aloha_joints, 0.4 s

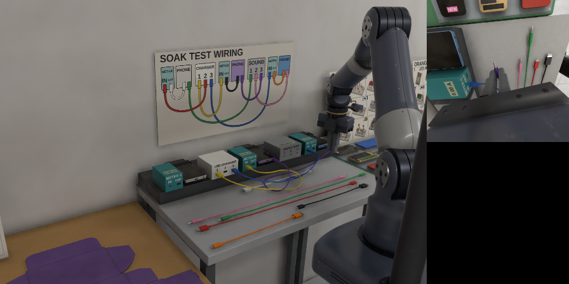R joints 31 42 80 0 57 47, 481 -255 83, 1 -1 -100, -98 -20 -1, 8. Torso joints 524. Base. Camera -379 798 591, 78 -51 -35, -54 -84 1
[0.545, 0.728, 1.401, -0.002, 1.002, 0.828, 0.07, 0.524, 0.000, 0.000, 0.000]

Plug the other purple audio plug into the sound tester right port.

[0.479, 0.669, 1.469, -0.003, 0.999, 0.305, 0.00, 0.524, 0.000, 0.000, 0.000]
